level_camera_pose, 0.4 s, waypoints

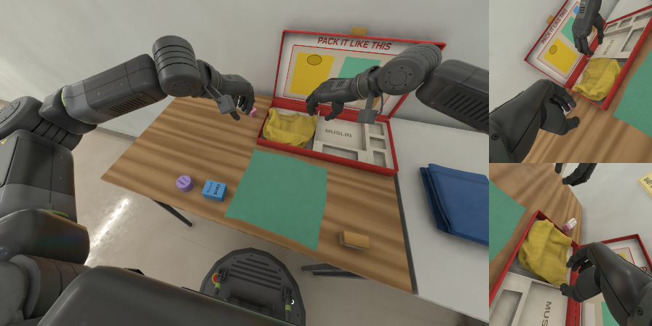R 225 350 413, 12 95 29, -83 -6 55, 34, tips 15 23 124, 21 71 125, 4 71 125, -13 72 122, -28 74 109. L -20 313 384, 6 98 20, -74 18 -64, 18, tips 15 -30 125, 21 -63 126, 4 -63 125, -12 -64 121, -28 -66 109. Base. Camera 456, -3 83 56, 100 4 0
R556588353512595529417494555034t500500500i500500500m500500500r500500500l500500500 L495578346506598520426518436018t500500500i500500500m500500500r500500500l500500500 B500500500

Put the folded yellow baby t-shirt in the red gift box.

R554600371513594533407500537041t500496500i500504500m500504500r500504500l500504500 L495578346506598519426518436017l500501500
